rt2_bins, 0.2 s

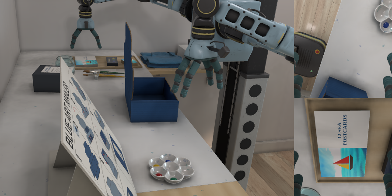R 544 -392 97, 1 0 -100, -100 0 -1, 112, tips 19 -66 131, 19 66 131, -19 66 131, -19 -67 131. L 295 439 178, -1 3 -100, 94 34 0, 112, tips 18 66 131, 19 -66 131, -19 -66 131, -19 67 131. Base. Camera 646 1229 486, -24 -89 -38, -97 24 5

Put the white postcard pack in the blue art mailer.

0 127 128 115 128 128 128 1 128 128 128 128 128 128 128 128 128 128 128 128 128 128 128 128 128 128 0 128 128 128 128 128 128 128 128 128 128 128 128 128 128 128
